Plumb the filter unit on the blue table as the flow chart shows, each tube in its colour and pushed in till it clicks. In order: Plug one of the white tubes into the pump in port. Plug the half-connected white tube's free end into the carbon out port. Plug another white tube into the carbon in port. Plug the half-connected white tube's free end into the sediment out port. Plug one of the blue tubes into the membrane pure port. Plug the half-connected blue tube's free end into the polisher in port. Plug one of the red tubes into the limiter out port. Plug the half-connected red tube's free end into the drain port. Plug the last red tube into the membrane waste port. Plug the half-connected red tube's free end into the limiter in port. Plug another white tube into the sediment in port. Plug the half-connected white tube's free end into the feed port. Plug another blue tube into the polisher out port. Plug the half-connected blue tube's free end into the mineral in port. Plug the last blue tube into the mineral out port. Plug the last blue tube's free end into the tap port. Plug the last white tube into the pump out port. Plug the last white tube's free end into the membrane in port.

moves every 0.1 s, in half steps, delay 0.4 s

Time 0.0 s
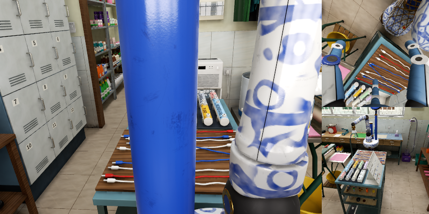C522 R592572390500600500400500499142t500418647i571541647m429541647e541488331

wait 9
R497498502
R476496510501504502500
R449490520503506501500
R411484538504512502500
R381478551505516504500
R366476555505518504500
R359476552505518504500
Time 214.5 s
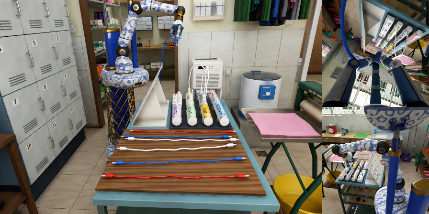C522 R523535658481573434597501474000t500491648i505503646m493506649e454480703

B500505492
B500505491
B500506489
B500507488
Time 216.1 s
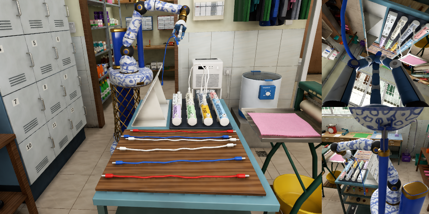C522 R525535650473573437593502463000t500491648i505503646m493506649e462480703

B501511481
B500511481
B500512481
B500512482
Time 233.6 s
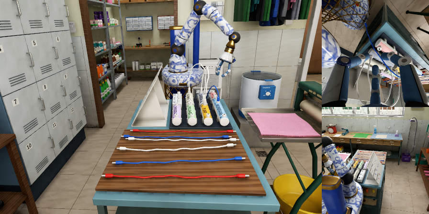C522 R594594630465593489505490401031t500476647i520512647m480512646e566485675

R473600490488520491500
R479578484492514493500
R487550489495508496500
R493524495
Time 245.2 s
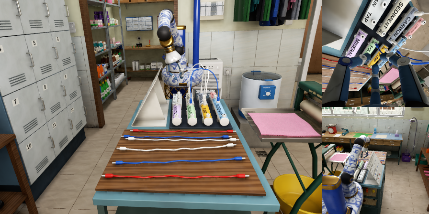C522 R521576564530595501595470498025t500479646i518510646m482510647e509496642

R547466454498570473500t500500501i500500501m501500500
R544466460501570474500t500496502i505503503m494503503
R540468465504568475500
R537468469506568475500
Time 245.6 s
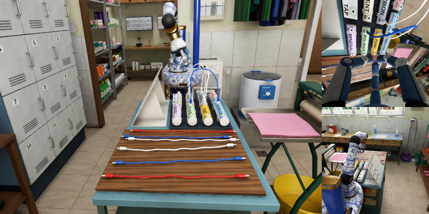C522 R531562559536592483581460456011t500485644i511506643m489506644e514489649

R533470474509568476500
R530472476508570474500
R523476480505568474500
R516482484501568474500
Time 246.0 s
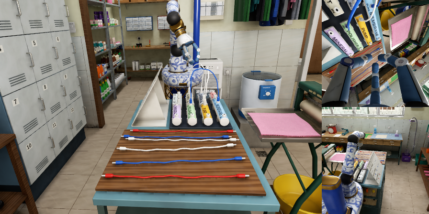C522 R539555550539586467547450427016t500483646i514508646m487508645e519486651

R511488487499568475500
R507494492497568474500
R502498492492568475500
R499502494490568476500
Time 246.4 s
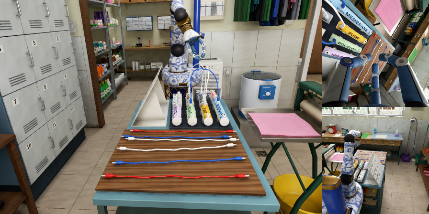C522 R546549544533581452491452413020t500481646i515509646m484509647e525484654

R498504497491566477500
R499502498492550482500
R499500498495534487500
R497500499497520495500
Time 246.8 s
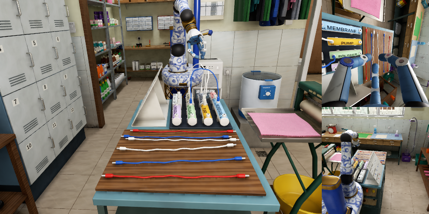C522 R547547541520575437443457430020t500481646i515509646m484509647e531481660

hold
hold
R499500498500500500500
hold
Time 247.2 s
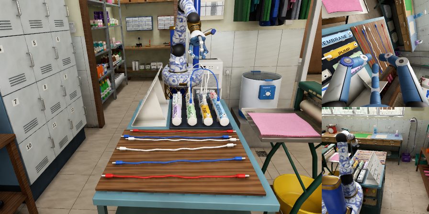C522 R546547540506570429418463457020t500481646i515509646m484509647e539480663

R500500500
hold
B499495500
B498488499
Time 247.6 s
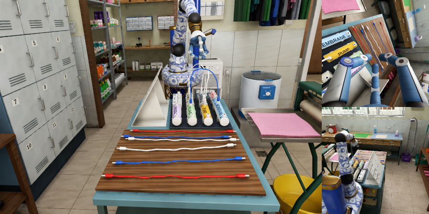C522 R546547540503569428415464462020t500481646i515509646m484509647e540481663

B497479499
B495471499
B494463499
B493456499
B492451499
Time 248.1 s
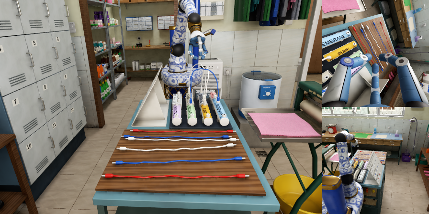C522 R544548540502569428415464462020t500481646i515509646m484509647e538481663

B491447499
B491444498
B491446498
B491447498
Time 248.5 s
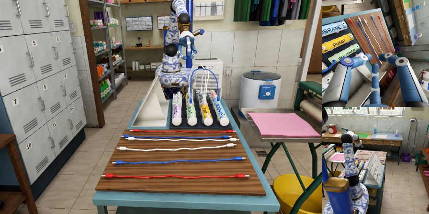C522 R529547544502569428415464463020t500481646i515509646m484509647e523481667

B491449499
B492453499
B493459499
B495466499
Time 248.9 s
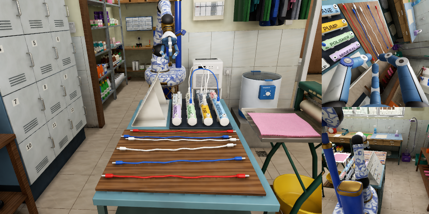C522 R505548549502569428414464463020t500481646i515509646m484509647e501481672

B496473499
B497482499
hold
B499497503
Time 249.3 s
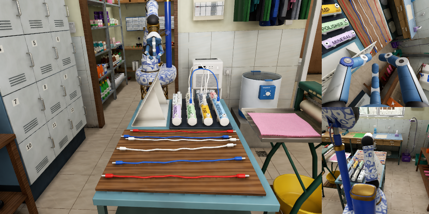C522 R485547554502569428414464463020t500481646i515509646m484509647e481481677

B500495508
B500491515
B501487522
B501483529
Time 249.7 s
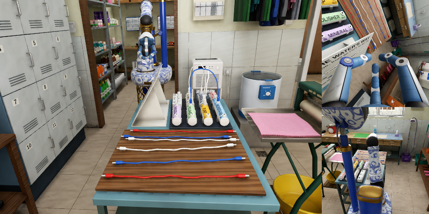C522 R477547556502569428414464463020t500481646i515509646m484509647e473481679

B501479536
B500475542
B501471548
B502467554
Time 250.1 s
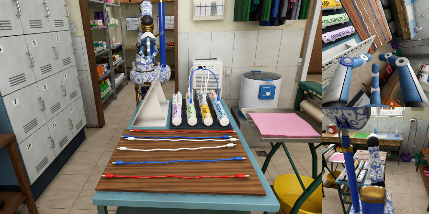C522 R481548557504569428416464460020t500481646i515509646m484509647e472481680

B502464560
B502461565
B503459569
B503456573
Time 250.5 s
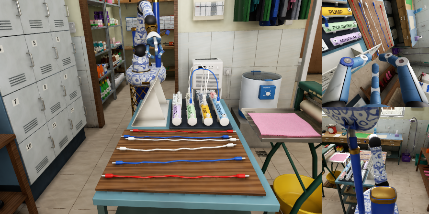C522 R491547561513569429421464450020t500481646i515509646m484509647e467481681

B503453577
B503451581
B504450583
B504448586
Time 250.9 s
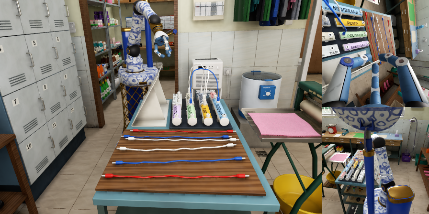C522 R503547567524569432430464438020t500481646i515509646m484509647e459481683

B504447587
B504447588
B505447588
B504448587
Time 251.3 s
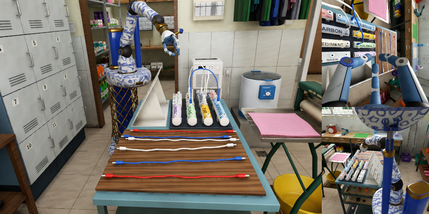C522 R520547582541569440448464423020t500481646i515509646m484509647e449481682

B504448586
B504448586
B504450583
B504451582
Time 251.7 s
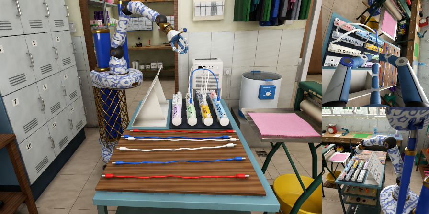C522 R533547600554569453470464412020t500481646i515509646m484509647e439481679

B504453579
B503455575
B502457571
B502460567
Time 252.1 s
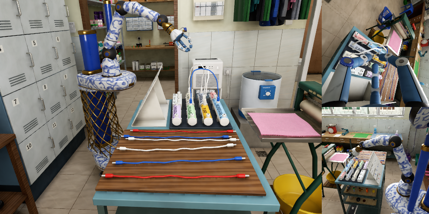C522 R540548620564569468492464407020t500481646i515509646m484509647e430481674

B502464560
B502466556
B502470550
B501474544
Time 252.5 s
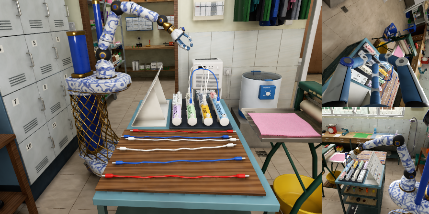C522 R543548639570569483513464408020t500481646i515509646m484509647e423481667

B500478537
B500482530
B501485524
B501490516
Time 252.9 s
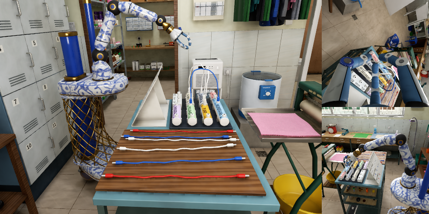C522 R542547653572569494528464411020t500481646i515509646m484509647e419481662

B500494510
B500497503
B500495500
B500491500
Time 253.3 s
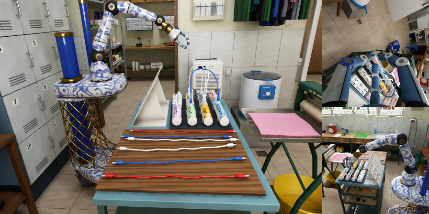C522 R540547661572569501536464414020t500481646i515509646m484509647e417481658

B501485500
B501479500
B502473500
B502467501
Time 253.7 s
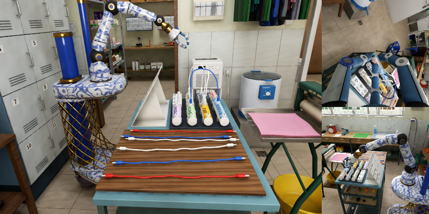C522 R540548662572569502538464415020t500481646i515509646m484509647e417481657

B502462501
B502457501
B503453501
B503448501
